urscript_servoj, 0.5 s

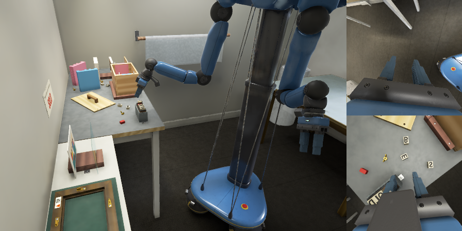R joints 53 4 105 -6 -84 5, 344 -600 125, 17 -39 -91, -85 -52 6, 44. L joints 30 -13 137 0 -94 115, 381 392 210, 43 25 -87, -46 -77 -45, 44. Torso joints 806. Base. Camera 1226 433 717, -67 -56 -49, -65 76 2
servoj([0.9221, 0.0678, 1.8288, -0.0980, -1.4714, 0.0796]) # right
rq_move(136) # right
servoj([0.5299, -0.2319, 2.3901, 0.0006, -1.6357, 2.0154]) # left
rq_move(136) # left
set_torso([0.806])
set_base([0.000, 0.000, 0.0000])

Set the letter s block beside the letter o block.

servoj([1.0915, 0.1087, 1.7684, 0.1236, -1.4814, -0.4427]) # right
set_base([0.000, 0.000, 0.0001])
